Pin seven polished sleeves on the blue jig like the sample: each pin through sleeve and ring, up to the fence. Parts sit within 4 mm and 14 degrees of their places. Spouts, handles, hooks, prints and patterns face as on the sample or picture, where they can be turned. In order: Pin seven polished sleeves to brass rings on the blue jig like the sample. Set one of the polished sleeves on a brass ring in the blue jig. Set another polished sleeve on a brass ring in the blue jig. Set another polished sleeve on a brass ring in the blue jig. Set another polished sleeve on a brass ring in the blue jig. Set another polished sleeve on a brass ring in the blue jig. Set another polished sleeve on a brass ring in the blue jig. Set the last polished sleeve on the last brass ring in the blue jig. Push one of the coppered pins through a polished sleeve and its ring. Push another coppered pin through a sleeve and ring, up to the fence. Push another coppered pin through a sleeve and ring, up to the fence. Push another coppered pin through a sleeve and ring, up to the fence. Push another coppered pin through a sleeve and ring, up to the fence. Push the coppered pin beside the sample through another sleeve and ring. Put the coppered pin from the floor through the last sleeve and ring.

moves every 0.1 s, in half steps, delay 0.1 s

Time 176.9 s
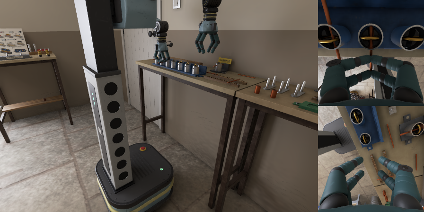C525 R558526469500600500596500528032t519476631i519524631m481524631r481476631e568443398 L501553526500600500557500418000t519506609i519494609m481494609r481506609e450469575

hold
hold
hold
hold
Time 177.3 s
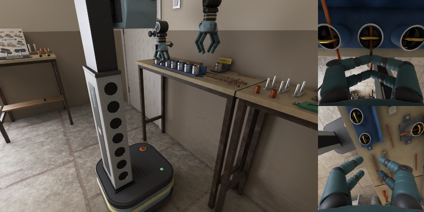C525 R558526469500600500596500528032t519476631i519524631m481524631r481476631e568443398 L501553526500600500557500418000t519506609i519494609m481494609r481506609e450469574

hold
L496498499
L493498496499502501500
L492498494
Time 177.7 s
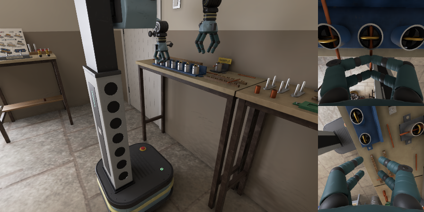C525 R558526469500600500596500528032t519476631i519524631m481524631r481476631e568443398 L501553526500600500557500418000t519506609i519494609m481494609r481506609e450469575

hold
hold
hold
Lr500488492
hold
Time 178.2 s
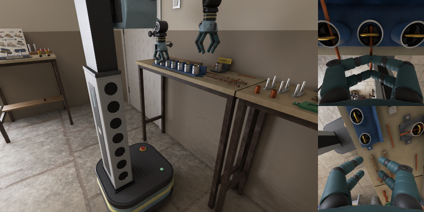C525 R558526469500600500596500528032t519476631i519524631m481524631r481476631e568443398 L500553525500600500556500417000t519506609i519494609m481494609r481506609e449469575

hold
L500502500
L501504501
L506504503
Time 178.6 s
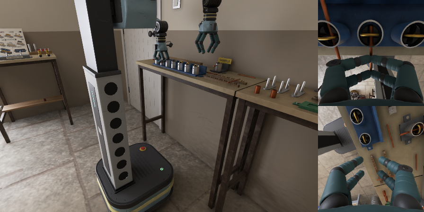C525 R558526469500600500596500528032t519476631i519524631m481524631r481476631e568443398 L500553525500600499557500417000t519506609i519494609m481494609r481506609e449469575

L508502506
L499500499
hold
hold
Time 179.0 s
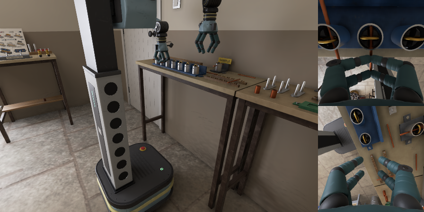C525 R558526469500600500596500528032t519476631i519524631m481524631r481476631e568443398 L501553526500600500557500418000t519506609i519494609m481494609r481506609e450469574

hold
hold
hold
hold
L500500500501498501500
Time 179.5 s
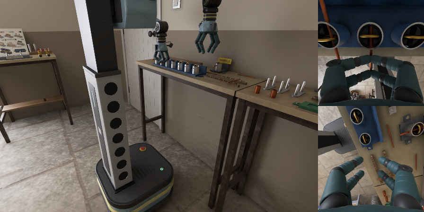C525 R558526469500600500596500528032t519476631i519524631m481524631r481476631e568443398 L501553525500600500557500418000t519506609i519494609m481494609r481506609e450470575

L503502503
L506502503
L507502504
L508502506
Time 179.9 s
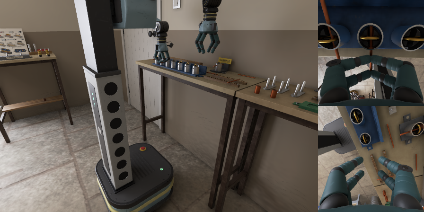C525 R558526469500600500596500528032t519476631i519524631m481524631r481476631e568443398 L501553526500600500557501418000t519506609i519494609m481494610r481506610e450470574

L499500499
hold
hold
hold
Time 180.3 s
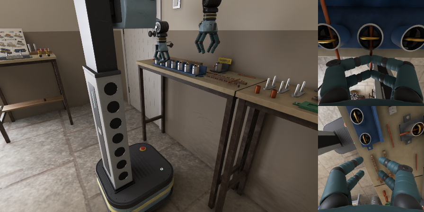C525 R558526469500600500596500528032t519476631i519524631m481524631r481476631e568443398 L501553526499600500557501418000t519506609i519494609m481494610r481506610e450470574

hold
hold
L496502499
L493502496
L492502494m500514487r500488490
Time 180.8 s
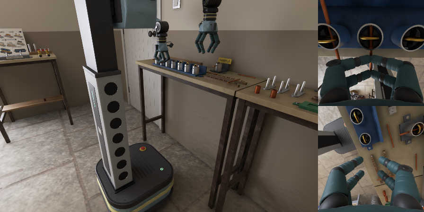C525 R558526469500600500596500528032t519476631i519524631m481524631r481476631e568443398 L501553526500600500557501418000t519506609i519494609m481494610r481506610e450470574

hold
hold
hold
hold
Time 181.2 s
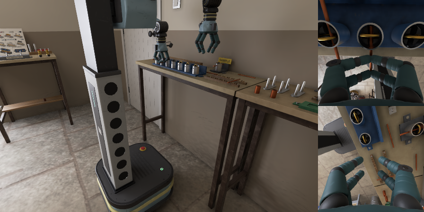C525 R558526469500600500596500528032t519476631i519524631m481524631r481476631e568443398 L501553525500600500557501418000t519506609i519494609m481494610r481506610e450470574

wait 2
L497500500
L500500503
L503500506
L506500509499500499500
L507500507
L508500509
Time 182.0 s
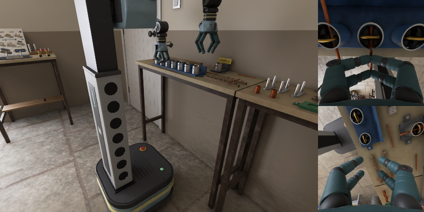C525 R558526469500600500596500528032t519476631i519524631m481524631r481476631e568443398 L501553526499600500557501418000t519506609i519494609m481494610r481506610e450470574

L510500507
hold
L503500503
hold
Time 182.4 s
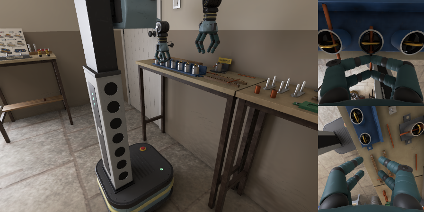C525 R558526469500600500596500528032t519476631i519524631m481524631r481476631e568443398 L503553527500600500557500418000t519506609i519494609m481494610r481506610e450470574

hold
Lt500493494i500509493m500510491r500491493
Lt500498498i500503498m500503497r500497498
Lt500501500i500499500m500499500r500501500
Lt500504500i500496500m500496500r500504500
Lt500506500i500494500m500494500r500507500
Lt500507500i500492500m500493500r500508500
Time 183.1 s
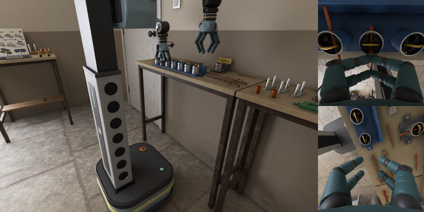C525 R558526469500600500596500528032t519476631i519524631m481524631r481476631e568443398 L503553527500600500557500418000t519507609i519493609m481493609r481507610e450470574

Li500495500
hold
hold
L496500499
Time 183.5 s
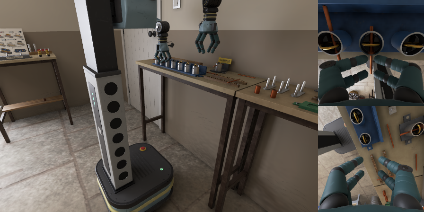C525 R558526469500600500596500528032t519476631i519524631m481524631r481476631e568443398 L503553527500600500557500418011t519514609i519486609m481486609r481514610e450470574

L492500494
L480500486
L468498479
L456498470
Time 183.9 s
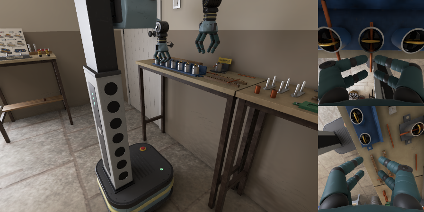C525 R558526469500600500596500528032t519476631i519524631m481524631r481476631e568443398 L501553526500600500557500418012t519514609i519486609m481486609r481514610e449470575

L449500466
L452500466
L458502471
L468504487
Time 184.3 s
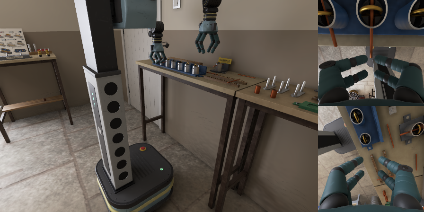C525 R558526469500600500596500528032t519476631i519524631m481524631r481476631e568443398 L494553521500600500557500418012t519514609i519486609m481486609r481514610e447471575

L475508500
L483510508
L486510511
hold
